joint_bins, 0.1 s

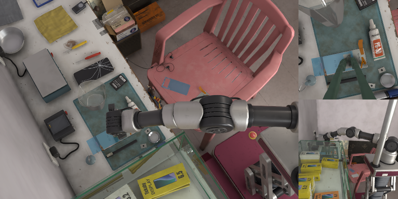R joints -57 81 -2 36 -9 58 63, 482 594 936, 17 -1 -99, -4 -100 1, 15. Torso joints 372. Camera 45 680 2442, 31 -16 -94, -52 -85 -2

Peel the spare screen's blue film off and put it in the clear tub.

128 128 128 128 128 128 128 43 128
